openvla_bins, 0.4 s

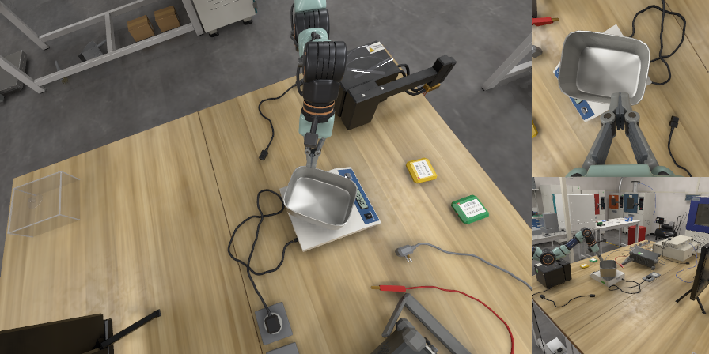R 115 -41 605, 3 74 67, -97 -13 19, 0. Base. Camera 766, -14 -38 -91

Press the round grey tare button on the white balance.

186 123 155 142 87 89 0 128 128 128
